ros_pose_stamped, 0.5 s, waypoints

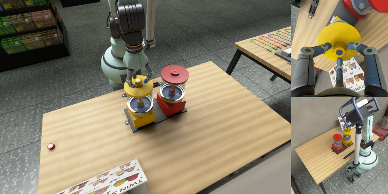R 357 -48 300, 0 1 -100, 99 10 1, 48, tips 0 -32 146, 28 16 147, -28 16 146. Base. Camera 793 -185 718, -61 24 -76, 39 92 -3
pose: {position: {x: 0.3566, y: -0.0477, z: 0.3005}, orientation: {x: -0.670, y: -0.743, z: -0.004, w: 0.000}}
gripper: {position: 0.0483}
thumb: {thumb_x: 0.0000, thumb_y: -0.0320, thumb_z: 0.1464}
index: {index_x: 0.0278, index_y: 0.0161, index_z: 0.1466}
middle: {middle_x: -0.0280, middle_y: 0.0164, middle_z: 0.1463}
base: {forward: 0.0000, left: 0.0000, turn_left: 0.000}

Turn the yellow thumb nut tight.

pose: {position: {x: 0.3564, y: -0.0477, z: 0.3004}, orientation: {x: -0.146, y: -0.989, z: 0.000, w: -0.002}}
gripper: {position: 0.0376}
thumb: {thumb_x: 0.0000, thumb_y: -0.0270, thumb_z: 0.1464}
index: {index_x: 0.0224, index_y: 0.0130, index_z: 0.1462}
middle: {middle_x: -0.0230, middle_y: 0.0137, middle_z: 0.1458}
base: {forward: -0.0001, left: -0.0004, turn_left: 0.000}
